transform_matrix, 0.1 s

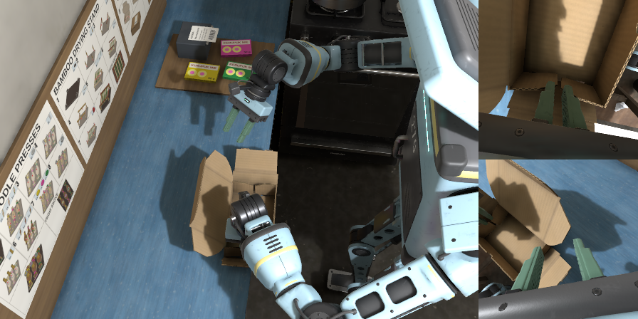R 522 -114 1013, 39 49 -78, 81 -59 3, 44. L 445 153 865, 1 0 -100, -100 -4 -1, 12. Base. Camera 372 657 2048, 10 -55 -83, -99 -16 -1
right matrix: 0.444 0.809 0.385 0.522 0.645 -0.587 0.489 -0.114 0.622 0.032 -0.783 1.013; gripper: 0.044
left matrix: 0.039 -0.999 0.014 0.445 -0.999 -0.039 -0.001 0.153 0.001 -0.014 -1.000 0.865; gripper: 0.012
base: 0.000 0.000 0.000

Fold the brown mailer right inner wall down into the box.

right matrix: 0.662 0.619 0.423 0.503 0.443 -0.778 0.445 -0.143 0.604 -0.107 -0.789 0.993
left matrix: 0.041 -0.999 0.001 0.442 -0.999 -0.041 0.003 0.154 -0.003 -0.001 -1.000 0.852; gripper: 0.013
